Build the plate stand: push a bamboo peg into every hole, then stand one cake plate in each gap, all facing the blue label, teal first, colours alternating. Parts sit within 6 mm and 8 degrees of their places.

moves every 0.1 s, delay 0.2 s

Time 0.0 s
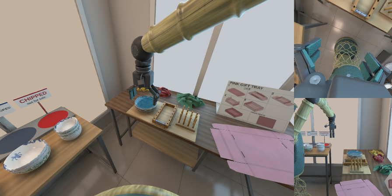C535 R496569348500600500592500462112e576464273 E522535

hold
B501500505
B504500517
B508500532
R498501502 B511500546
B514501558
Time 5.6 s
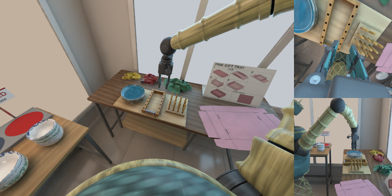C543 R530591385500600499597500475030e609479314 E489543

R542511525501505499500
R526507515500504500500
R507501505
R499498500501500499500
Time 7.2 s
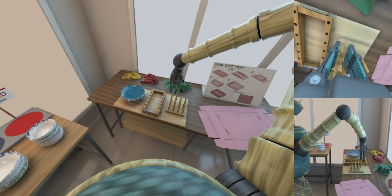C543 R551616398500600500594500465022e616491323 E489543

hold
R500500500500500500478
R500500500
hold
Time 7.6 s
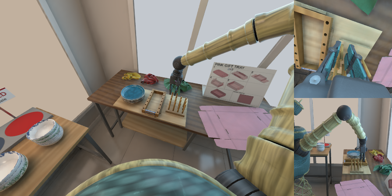C543 R551618398500600500594500465022e615491324 E489543

hold
R499496500
R499481500e503494492
R497465499e504489485
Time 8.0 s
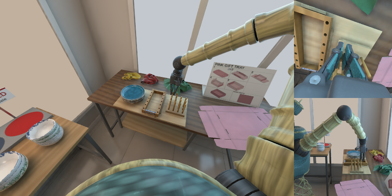C543 R551619398500600500594500465009e615492324 E489543

R485465495e495486489
R469475492e483486498
R457488489e474486505
R452497484e469488508
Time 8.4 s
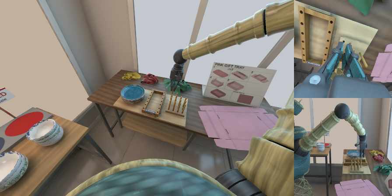C543 R548607398499600500594501465009e615487320 E489543

R451500480e468489508
R452500478e469489507
R452500477e469490506
R451500477e467490505
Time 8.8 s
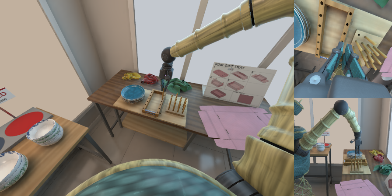C543 R529604391501600500594499465009e602481322 E489543

R452501477e466491505
R454502478e465492505
R461506481e469496506
R470509486e475499507
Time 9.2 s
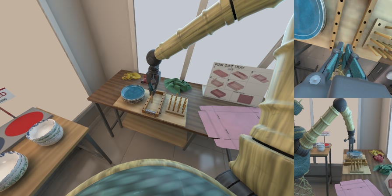C543 R507604381501600500594499465009e586476325 E489543

R484507492e487501505
Re498501501
hold
hold
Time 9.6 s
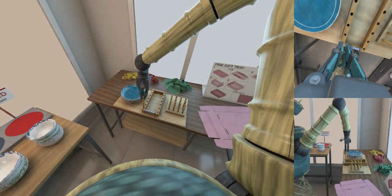C543 R495607375501600500594499465009e575475327 E489543

R501503501
R502507501
R502511500
R500513500
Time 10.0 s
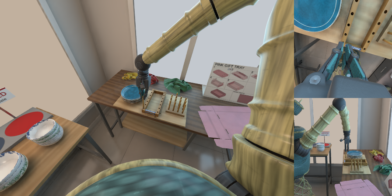C543 R495608375500600500594500465009e575475327 E489543

R499516500e494506508
R500517500e494506509
R500513500e495504506
R500508500e496503503
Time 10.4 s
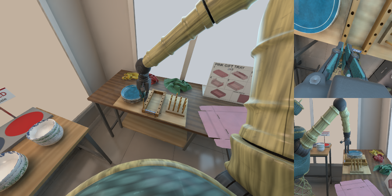C543 R495614375500600500594500465009e573477330 E489543

Re498501501
hold
hold
hold
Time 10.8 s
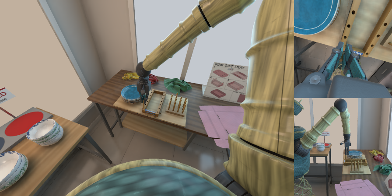C543 R495617375500600500594500465009e571478332 E489543

R500500499500500500513
R500496499
R500481500
R503467501e515490485
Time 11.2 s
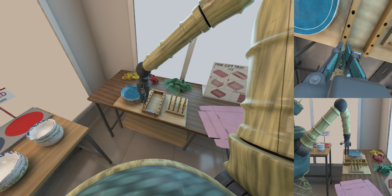C543 R495617375500600500594500465010e572478331 E489543

R519472505e527494486
R536486511e535501490
R546497515e539506492
R549501515500500499500e538508493
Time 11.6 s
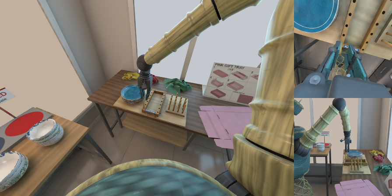C543 R499607376500600500594500465022e579475327 E489543

R549502514e537508492
R548501514e536509491
R549502514e535510490
R549503514e533510490
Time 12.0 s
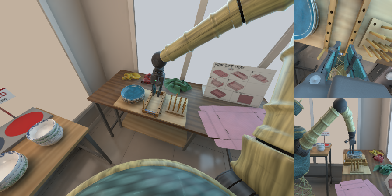C543 R519607382500600500594500465022e596479323 E489543

R548502514e532511489
R544501513e528510490
R527501508e516506494
hold
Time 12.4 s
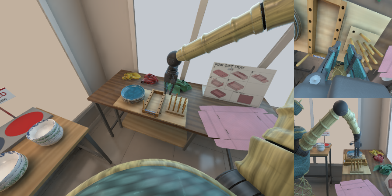C543 R541608388500600500594500465022e612484318 E489543

R499500500
hold
hold
hold
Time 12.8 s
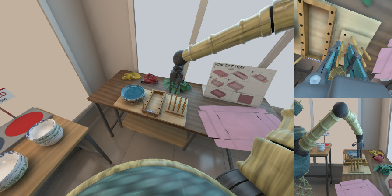C543 R548608390500600500594500465022e617485316 E489543

R500511500
R500522500
R501525500
R500520500e499507510
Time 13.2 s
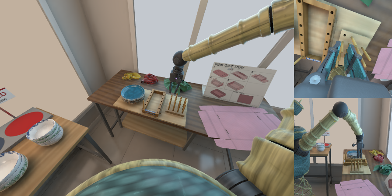C543 R548610390500600500594500465022e616486317 E489543

R500511499
hold
hold
R499499500500501500478
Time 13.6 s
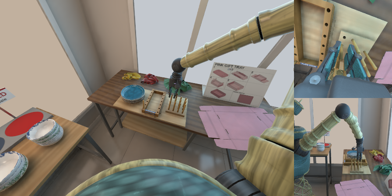C543 R548619390500600500594500465022e614489322 E489543

hold
hold
hold
R500496500
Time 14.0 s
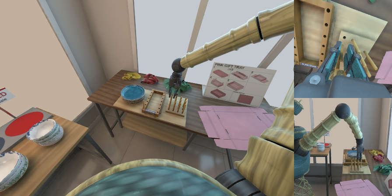C543 R548619390500600500593500464010e614488322 E489543

R500480500
R497465499e506490483
R483466496e497489489
R468476495e483488499
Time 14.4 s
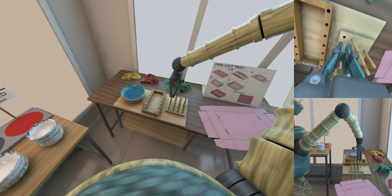C543 R549615390500600500593500464009e615487319 E489543

R456489496e471488509
R449497494e464490514
R447500492e462492515
R447500492e462493514
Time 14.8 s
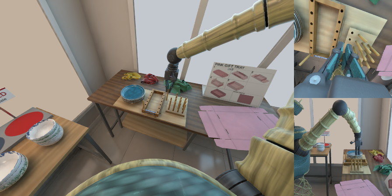C543 R536604389501600500593499464009e608482318 E489543

R447501493e461494514
R448503493e462496514
R456506494e467499513
R467509496
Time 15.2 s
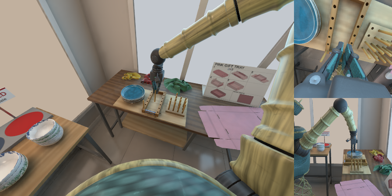C543 R513604386501600500593499464009e590478325 E489543

R482507498
R495503499
hold
R500499500500499501500
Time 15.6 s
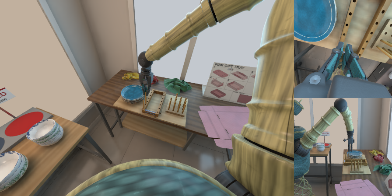C543 R499607384501600500593499464009e577478330 E489543

R500500500
R500500500500500500500
R500500500
R500503500
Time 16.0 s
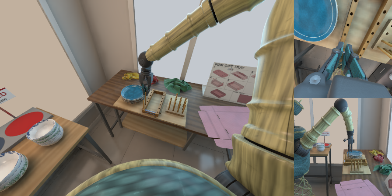C543 R499607384500600500594500465009e578478330 E489543

R500508500
R500511500
R500513500
R500516500
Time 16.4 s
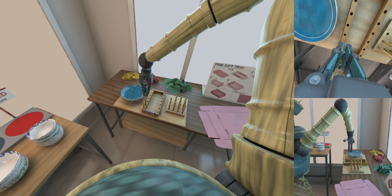C543 R499609384500600500594500465009e578479330 E489543

R500518500e496507508
R500513500e498506506
R500507499e498502503
Re498501501
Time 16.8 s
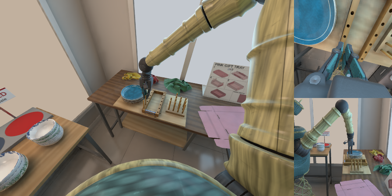C543 R499616384500600500594500465009e575481334 E489543

R500502500
hold
hold
R500500500501500500513
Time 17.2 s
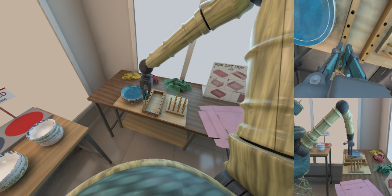C543 R499617384500600500594500465009e575482334 E489543

R500496500
R500480500
R504466500e515489485
R522471499e528492484
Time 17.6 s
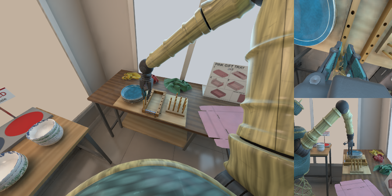C543 R499617384500600500594500465022e575481334 E489543

R541488498e537497484
R550499499e541502484
R553502499e542504484
R553501498e541504483
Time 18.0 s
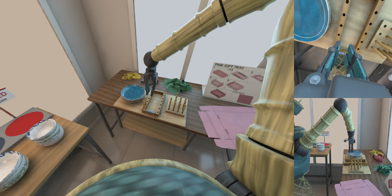C543 R508607384500600501594501465022e587478327 E489543

R553502497e540505481
R552503498e538507481
R549502499e536508481
R530501499e521505489
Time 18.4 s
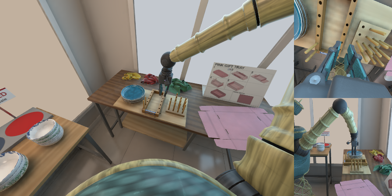C543 R532607383499600501594501465022e606480319 E489543

R510500499e505501497
Re497499501
hold
R500500500500500499500
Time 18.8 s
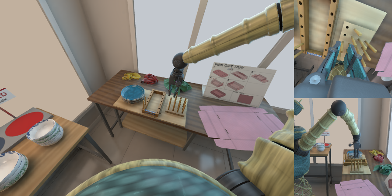C543 R545608382499600500594501465022e616483313 E489543

hold
R499506500
R500517500
R501523500e496508512
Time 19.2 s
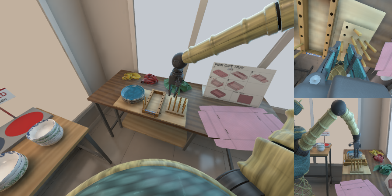C543 R545608382500600500594500465022e615482313 E489543

R501523500e497509512
R500516499
hold
hold
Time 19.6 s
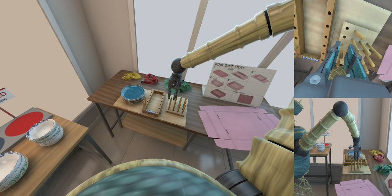C543 R546617382500600500594500465022e614485318 E489543

hold
R500500500500500500478
hold
hold
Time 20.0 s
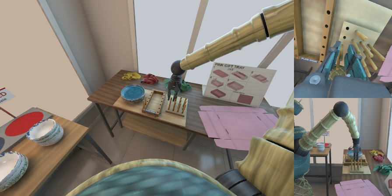C543 R546618382500600500594500465022e613485319 E489543

hold
R500500500
hold
R500490500
R500474500
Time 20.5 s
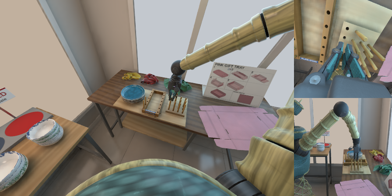C543 R546619382500600500594500465009e613485319 E489543

R493466501e503491486
R481469503e494492495
R468480508e480493508
R458492511e468494518
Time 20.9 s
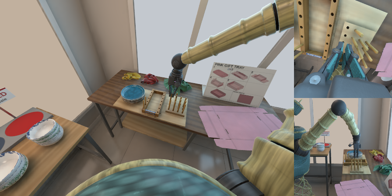C543 R543608383500600501594500465009e614482315 E489543

R453499511e462497523
R452500511e462499522
R453501512e463501521
R454502511e464503520
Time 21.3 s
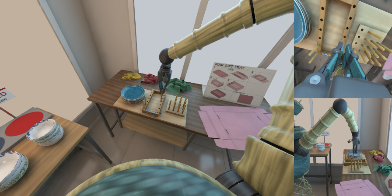C543 R525604387501600500594499465009e602480321 E489543

R458504510e467504518
R465508508e472505516
R478508505
R491504502
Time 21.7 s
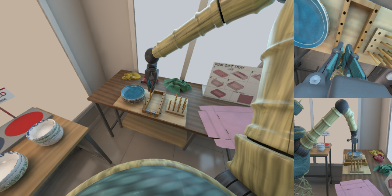C543 R506605392501600500594499465009e585480330 E489543

R498500501
hold
R501500500
R501502500
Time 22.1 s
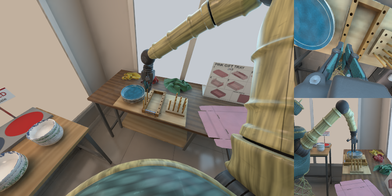C543 R502607393500600500594500465009e579481333 E489543

R500505499
R500509499
R500511500
R500514500
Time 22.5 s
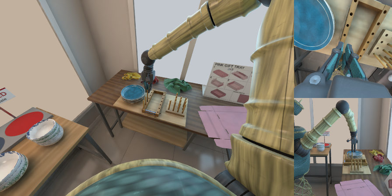C543 R502609393500600500594500465009e579482333 E489543

R500518500
R500516499
R500510499e500505505
R500506499
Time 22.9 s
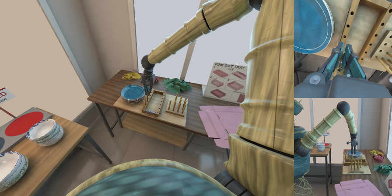C543 R502616393500600500594500465009e577484336 E489543

R500503500
hold
hold
R500500500500500500513
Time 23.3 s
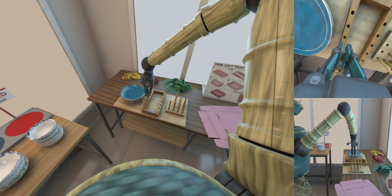C543 R502617393500600500594500465009e577485337 E489543

R500497500
R500481500
R503466498
R518472490e524488481
